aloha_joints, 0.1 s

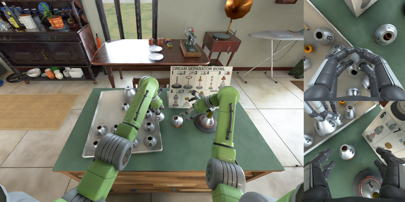R joints 17 -7 71 55 75 -123 70, 594 -217 140, 39 42 -82, 82 -57 10, 108, tips 18 -62 147, 18 62 147, -18 62 147, -18 -62 147. L joints -21 15 68 24 41 -111 107, 620 -33 104, 21 -18 -96, -65 -76 0, 0, tips 18 8 146, 18 -5 146, -18 -10 146, -18 6 146. Torso joints 738. Base. Camera 115 -2 706, 70 0 -72, 0 -100 0
[-0.364, 0.259, 1.184, 0.415, 0.719, -1.934, 1.866, 0.00, 0.018, 0.008, 0.146, 0.018, -0.005, 0.146, -0.018, -0.010, 0.146, -0.018, 0.006, 0.146, 0.295, -0.128, 1.234, 0.959, 1.304, -2.153, 1.219, 0.86, 0.018, -0.062, 0.147, 0.018, 0.062, 0.147, -0.018, 0.062, 0.147, -0.018, -0.062, 0.147, 0.738, 0.000, 0.000, 0.000]

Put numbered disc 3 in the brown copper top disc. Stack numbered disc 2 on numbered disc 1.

[-0.364, 0.259, 1.183, 0.414, 0.720, -1.934, 1.866, 0.00, 0.018, 0.005, 0.145, 0.018, -0.002, 0.145, -0.018, -0.008, 0.145, -0.018, 0.004, 0.145, 0.241, -0.081, 1.194, 0.917, 1.305, -2.191, 1.125, 0.86, 0.018, -0.062, 0.147, 0.018, 0.062, 0.147, -0.018, 0.062, 0.147, -0.018, -0.062, 0.147, 0.738, 0.000, 0.000, 0.000]
